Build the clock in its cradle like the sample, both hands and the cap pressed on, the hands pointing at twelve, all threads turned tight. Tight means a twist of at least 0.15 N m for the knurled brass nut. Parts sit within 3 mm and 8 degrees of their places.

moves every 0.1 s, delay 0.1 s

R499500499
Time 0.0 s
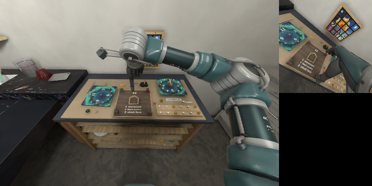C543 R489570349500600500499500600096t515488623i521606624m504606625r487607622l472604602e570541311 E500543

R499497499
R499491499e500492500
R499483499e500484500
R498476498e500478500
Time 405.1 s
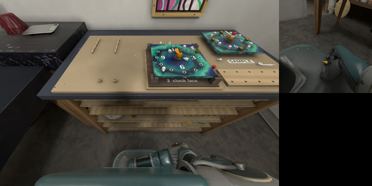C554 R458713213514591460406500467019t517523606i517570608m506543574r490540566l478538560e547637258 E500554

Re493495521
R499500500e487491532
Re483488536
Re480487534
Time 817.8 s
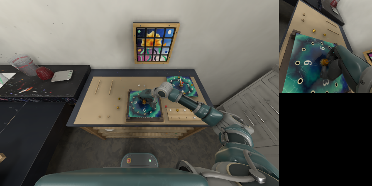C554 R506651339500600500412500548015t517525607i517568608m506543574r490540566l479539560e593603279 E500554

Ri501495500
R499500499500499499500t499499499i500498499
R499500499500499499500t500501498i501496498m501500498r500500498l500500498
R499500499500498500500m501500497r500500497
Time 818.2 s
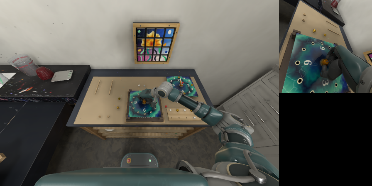C554 R506651340500600500412500547012t517527606i517566608m506543574r490540566l479539560e593603279 E500554

R499500499500494500500t501503499i501496499m500500497r500500497l500500497
R499500499500489500500t500504499m500500497r500500497
R499500499500480500500m500500497r500500497l501501498
R498500499500471500500i500495498m500500497r500500497l501501498
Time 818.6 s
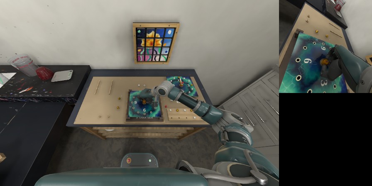C554 R506651340500600500407500537012t518528606i518566608m506543570r490540562l479539556e593602281 E500554

R498500499500466500500t499503499m500500497r500500497l501501498
R498500499501467500500t499504499i501494498m500500497l500500498
R498501499501474500500m500500497r500501498l500500498
R499501499500483500500t499506498i501493497m500501498l500501498
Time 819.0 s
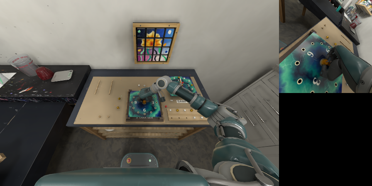C554 R506651340499600500400500493011t518528606i517565608m506543566r490540559l479540554e589600287 E500554

R499501499500488499500i501493497
R499501499500489499500t499507498i501492497r499501499l500501499
R499501499500488500500t499508497e494496508
R499501498500488500500i502491496r500501499
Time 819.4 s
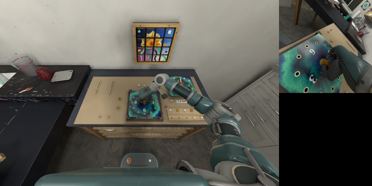C554 R505651340499600500404499473011t519528606i517565608m506544564r490542557l478541552e585599291 E500554

R499501499500488499500t499509497i502490496m500501499r500501499
R499501499500489499500
R499501499500489500500
R499502499500489500500
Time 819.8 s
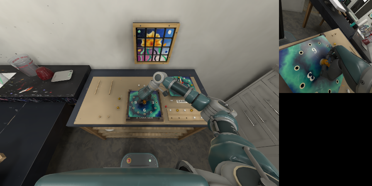C554 R505651339500600500409499457011t519528607i518564608m506545563r490542557l478541552e582598294 E500554

R499502499501488499500
R499502499501488499500
R499502499500486500500
R499502499500485500500
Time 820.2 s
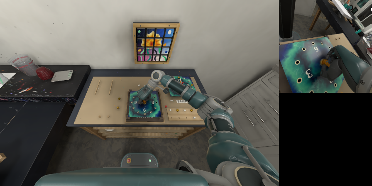C554 R505650339499600500419499442011t519528607i518564608m506545563r490542557l478541552e578598298 E500554

R499502499500489499500
hold
hold
hold
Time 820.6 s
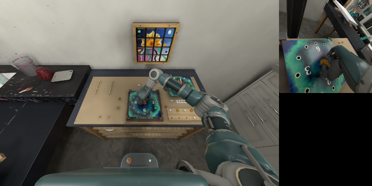C554 R505650339500600500425500434012t518528607i518564608m506545563r490542557l478541552e576597299 E500554

hold
R499501499t499505498i500495498
R499500499t499500500i500499500
R499500499501501500500t500499500i500501500
R499500499501502500500t500498500i500502500
R499499499500503500500t500497500i500503500
R500498499500504500500
R500497499500507500500t500499500i500502500m500499504r500499504l500499503
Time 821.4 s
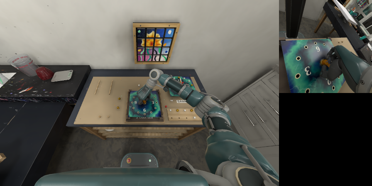C554 R505650339500600500423500436015t518525607i518567608m506545563r490542557l478541552e577597298 E500554

R500497499500509500500t499501500m500498507
R499497499500509500500m500498508
R499497499500508500500m500500506r500498504l501498503
R499498499500506500500l501498503
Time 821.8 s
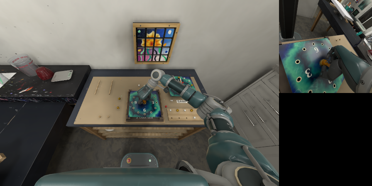C554 R505649339500600500416500446015t518526607i518568608m506543571r490541561l478540555e580598296 E500554

R499499499500504500500m500501502r500499503l501499503
Rm500500501r500500502
Rl500500502
Rr500501502
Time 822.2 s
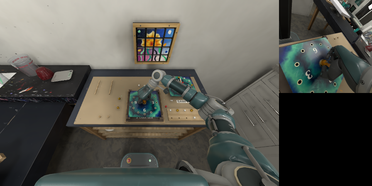C554 R505649339500600500414499450015t517526607i518568608m506544574r490540565l479539559e581598296 E500554

hold
R500499499
hold
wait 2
R499500500500506499500t499498500i499502500
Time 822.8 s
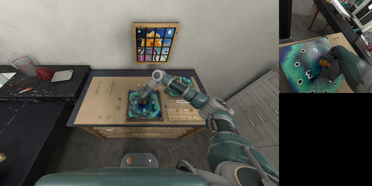C554 R506649339500600500414499450015t517526607i518568608m506544574r490540566l479539559e581598296 E500554

R499500500500513499500
R500500500500517500500
R500499499501519501500
R500499499500519500500e514499489
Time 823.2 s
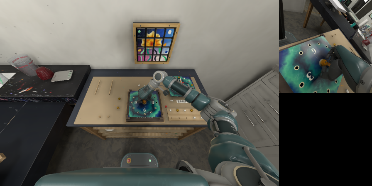C554 R506649340500600500406500466017t517524607i517570608m506544574r490540566l479539559e585599292 E500554

R500499499500519500500
R500499500500518500500
R499500499500516500500
R499501499500513500500
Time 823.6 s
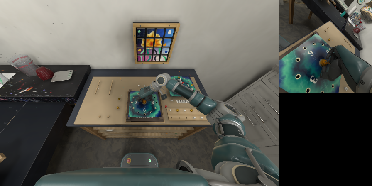C554 R506649340500600500401500489018t517524607i517570608m506544574r490540566l479539559e588599289 E500554

R499501499501509500500
R500503499501505500500
R499504499
R499504499
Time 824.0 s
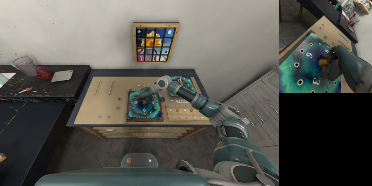C554 R506650340500600500400500504018t517524607i517570608m506544574r490540566l479539559e590599286 E500554

R499503499
hold
R499501499
hold
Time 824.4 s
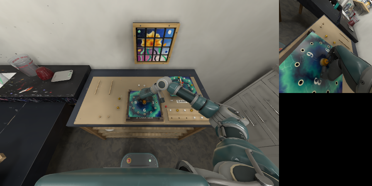C554 R506651340500600500400500503018t517524607i517570608m506544574r490540566l479539559e590600286 E500554

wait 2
Rt501505500i501494500
R499499499500499500500
Ri501494500
R499499499500499500500t500501499i500500499
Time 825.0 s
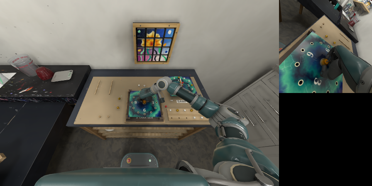C554 R506651340500600500400500503012t517528607i517566609m506544574r490540566l479539559e590600286 E500554

R500500499500499499500i501496498r500500499
R500500499500498499500t500504497i501493496m500500497r500500497l501501498
R499500499500494500500t500507497i501490496
R499500499500489500500m500500497r500500497l501500497
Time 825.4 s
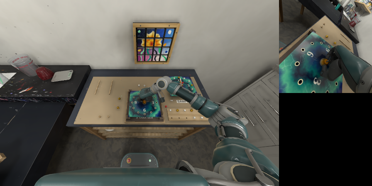C554 R506651340500600500400500500011t517528606i518565608m506544572r490540564l479539558e590600287 E500554

R499500499500480500500t501508497i502489496m500500497r500500497l500500497
R498500499500471500500m500500497r500500497
R498500498500467500500m500500497r500500497l500500498
R498500498500468500500t499509496m500500497r500500497l500501498
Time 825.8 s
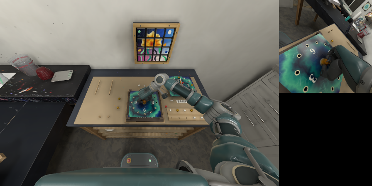C554 R506651340500600500407500463011t518528606i518565608m506544568r490540560l479539555e583599293 E500554

R499500498500475500500
R499500499500483500500m500500497r500501498l500501498
R499501499500488500500
R499501499501489499500
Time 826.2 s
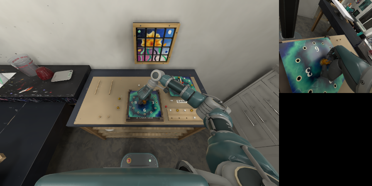C554 R506651339499600500420499440011t518528606i518565608m506544565r490541558l479541552e578598297 E500554

R499501499501489499500m500501498r499501499l500501499
R499501499500487500500
R499501499500480500500e485493513
R499501499500473499500r500501499
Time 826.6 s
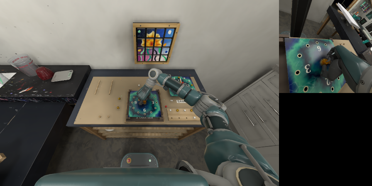C554 R505651339499600500432499427011t517528606i518565608m506545563r490542557l478542551e575597300 E500554

R499501498500473499500
R499501498500479500500
R499501499500488500500
hold
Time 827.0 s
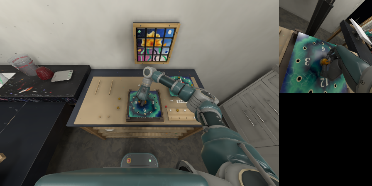C554 R505651339500600500460499408011t517528606i518565608m506545562r490543556l478542551e568594305 E500554

hold
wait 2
R499501499501497500500
R499501499501493500500
R499501499501485500500
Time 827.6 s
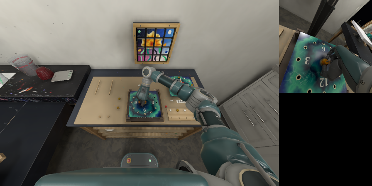C554 R505651339500600500464500407011t517528607i518565608m506545562r490543556l478542551e566594306 E500554

R499501498500479499500
R499501498500475499500e485486512
R499502498500475500500e487479514
R499502498501475500500e488479513
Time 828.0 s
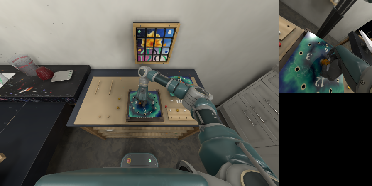C554 R505651339500600500494500400011t517528607i518565608m506545562r490543556l478542551e561589310 E500554

R499502498501475500500e487482511
R499502498500474500500e486483510
R499502498500474500500e487482509
R499502497500474499500e487483508
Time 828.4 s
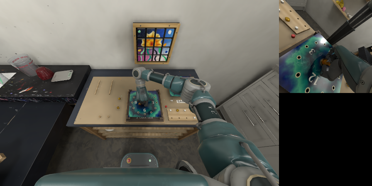C554 R505651339499600500524500403011t519528606i517565608m506545562r490543556l478542551e557583314 E500554

R500502497501476500500
R499502498500483500500
R499502498500490500500e495495502
R499502498500494500500
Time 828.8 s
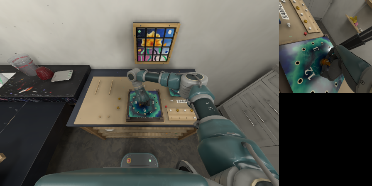C554 R506650338500600500553500415011t517528606i518565608m506545562r490543556l478542551e553578316 E500554

R499502498501495500500e497494502
R499502498501496500500
R499502498500496500500
R499502498500497500500e498496501
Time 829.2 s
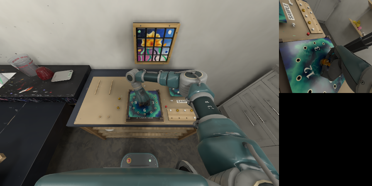C554 R506651338500600500560500420011t517528606i518565608m506545562r490543556l478542551e552576317 E500554

Re498497501
hold
hold
hold
R499501498t501504499i501494498
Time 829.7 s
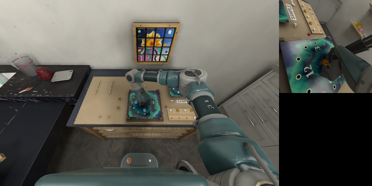C554 R506650338500600500562500422011t517528606i518565608m506545562r490543556l478542551e552574317 E500554

R499500498500501500500t500499500i500499500
Ri500501500
Rt500498500i500502500
R499500499501493500500t500498500i500503500
R499500498501486500500
